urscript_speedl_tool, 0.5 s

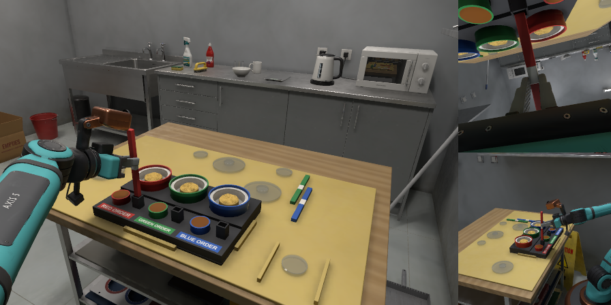R -241 343 700, 43 34 84, -89 0 45, 15. Camera 527, 1 41 91, 100 -2 0

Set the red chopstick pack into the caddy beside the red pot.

speedl(in_tool([0.054, 0.000, 0.019, 0.00, 0.00, 0.00]), a=5)
rq_move(223)
